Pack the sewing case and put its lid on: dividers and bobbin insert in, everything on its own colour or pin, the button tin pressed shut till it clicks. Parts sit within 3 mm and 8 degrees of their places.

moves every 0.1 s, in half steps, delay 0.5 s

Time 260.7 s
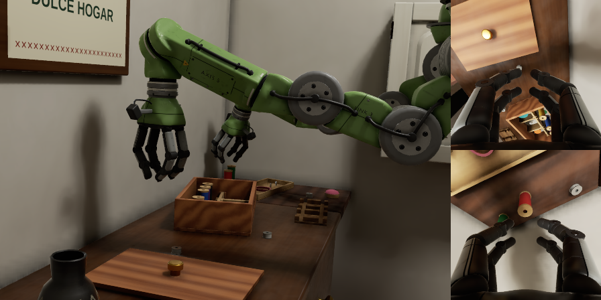C508 R504566675475592531423500437038t519473647i518527646m482527646r482473647e580524608 L471549501500600500418500557013t518514646i518485646m482485646r482514647e544508484

R503496496
R501496494
hold
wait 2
R505514497
R505530497
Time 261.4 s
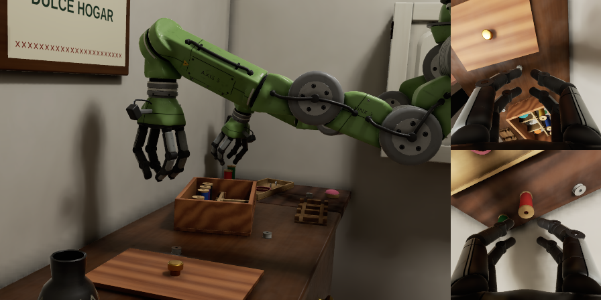C508 R504567675474591531423500436038t519473647i518527646m482527646r482473647e580525608 L471549501500600500418500557013t518514646i518485646m482485646r482514647e544508484

R505536497
R503528496500500502500
R503516496
hold
hold
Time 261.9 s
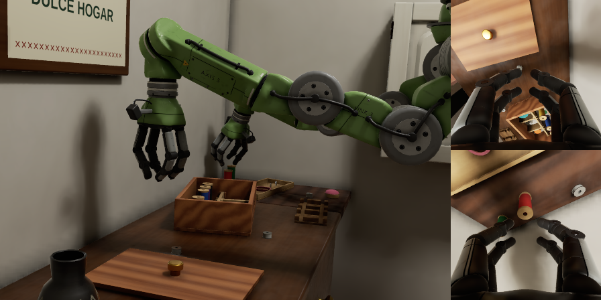C508 R504569675475591531423500437038t519473647i518527646m482527646r482473647e580525608 L471549501500600500418500557013t518514646i518485646m482485646r482514647e544508484

Rt500503500i500498500m500498500r500503500
Rt500505500i500492500m500492500r500508500
Rt500505500i500490500m500490500r500505500
Rt500505500i500495500m500496500r500505500
Rt500505500i500496500m500496500r500505500
R504498499t500503499i500497499m500498499r500504499
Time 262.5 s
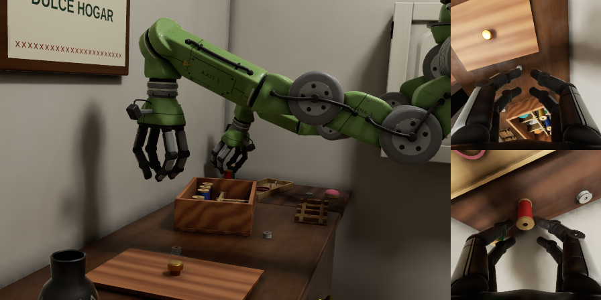C508 R504575675474591531423500436038t519473647i518527646m482527646r482473647e581528608 L471549501500600500418500557013t518514646i518485646m482485646r482514647e544508484

R504494499t500503499i500494498m500496499r500504499
R503476496t500504499i500491498m500495499r500505499
R501452492i500492498r500504499
R500430484
R500420474
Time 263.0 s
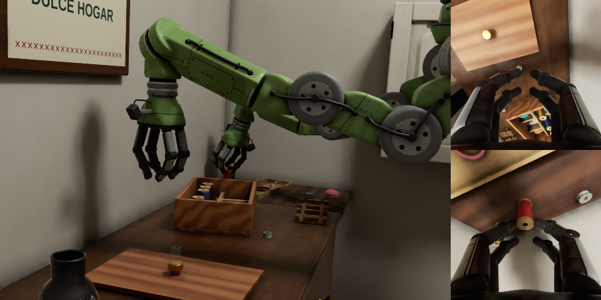C508 R504574675474591531423500436025t519479647i518520647m482519646r482480647e581528608 L471549501500600500418500557013t518514646i518485646m482485646r482514647e544508484

R496422459
R494432446500498500500
R495452443500490498500
R494468445500480498500
R496484447498470498500
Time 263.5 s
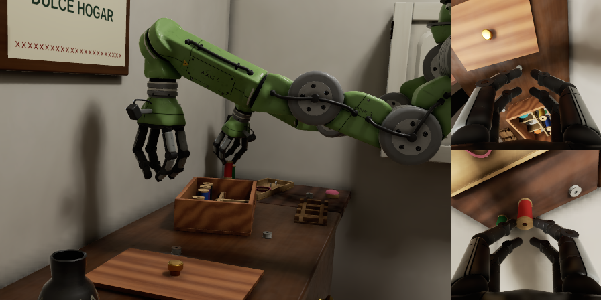C508 R504564673474591531423500436024t519479647i518519647m482514645r482486645e581526608 L471549501500600500418500557013t518514646i518485646m482485646r482514647e544508484

R494488445498464500500
R492492432500460500500
R491496414500458500500
R487500399500458500500
R486502391498458500500t500506498i500494498
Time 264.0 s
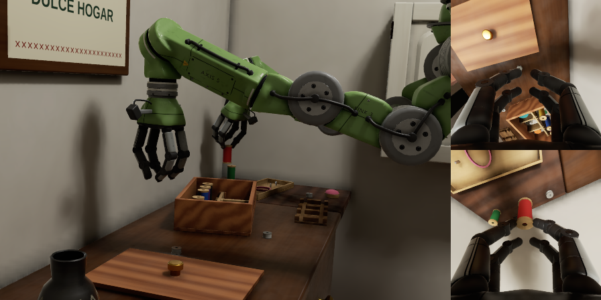C508 R502551660471591529429500429024t519479647i518519647m482513645r482486645e580524603 L471549500500600500418500557013t518514646i518485646m482485646r482514647e544508484

R485502388498458500500
R485502388498460500500
R486502391500460498500
R486504391500458498500
R486502391498458500500
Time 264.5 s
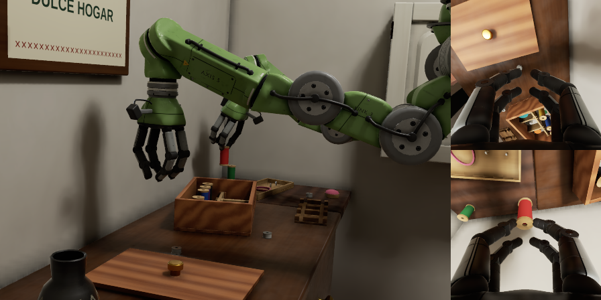C508 R499551640462591517458500409024t519479647i518519647m482513645r482486645e582529596 L471549501500600500418500557013t518514646i518485646m482485646r482514647e544508484

R484502390498458500500
R486502391498460500500
R485504388500460500500
R484502390500458500500
R484500390500458500500
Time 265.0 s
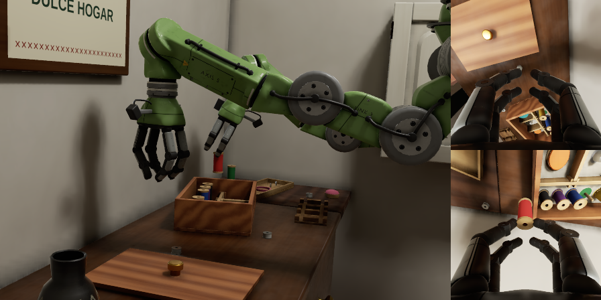C508 R494552611460591503494501400024t519479647i518519647m482513645r482486645e583533586 L471549500500600500418500557013t518514646i518485646m482485646r482514647e544508484

R486500391498458500500
R486504391498460500500
R486502393498460502500
R485502397500460502500
R487502411500462500500
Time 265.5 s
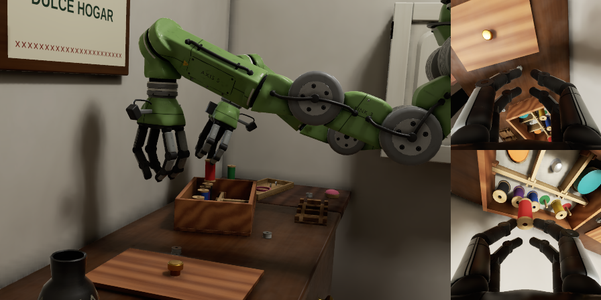C508 R490553583461592489530501405024t519479647i518519647m482513645r482486645e581533576 L471549500500600500418500557013t518514646i518485646m482485646r482514647e544508484

R492504432498468500500
R497514455498482502500
R500524474
R502518488
R503506496500500500500
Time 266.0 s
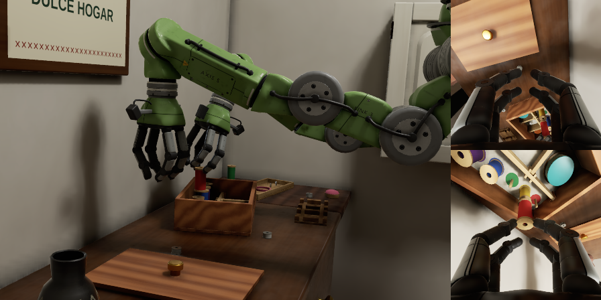C508 R485554555468592476562501421024t519479647i518519647m482513645r482486645e576530567 L471549500500600500418500557013t518514646i518485646m482485646r482514647e544508484

hold
hold
hold
R504498503
R505498505
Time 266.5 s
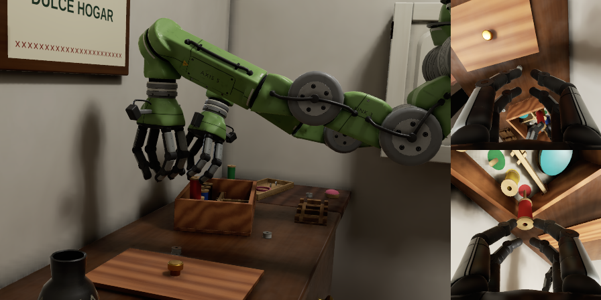C508 R484558545471591472570500429024t519479647i518519647m482513645r482486645e574530563 L471549500500600500418500557013t518514646i518485646m482485646r482514647e544508484

R505498507
hold
hold
hold
R504504501500500502500
R506510499499500504500
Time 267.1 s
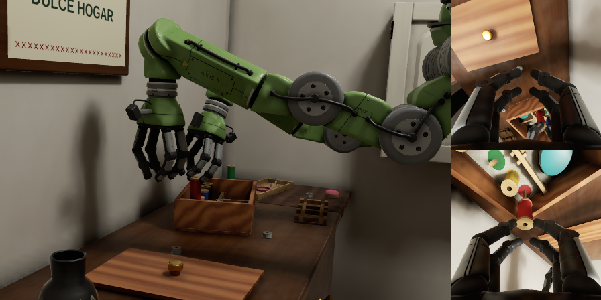C508 R484558546471592472570500429024t519479647i518519647m482513645r482486645e574530563 L471549500500600500418500557013t518514646i518485646m482485646r482514647e544508484

R506516499
R504516501
R504520501
R504522501
R504526501500500502500
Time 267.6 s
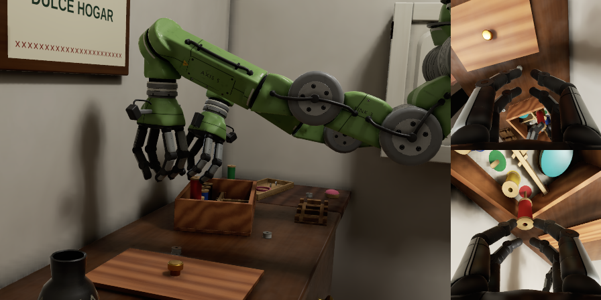C508 R484558546471591472570500429024t519479647i518519647m482513645r482486645e574530564 L471549500500600500418500557013t518514646i518485646m482485646r482514647e544508484

R504530503
R504532503
R504530501
R504518501
hold
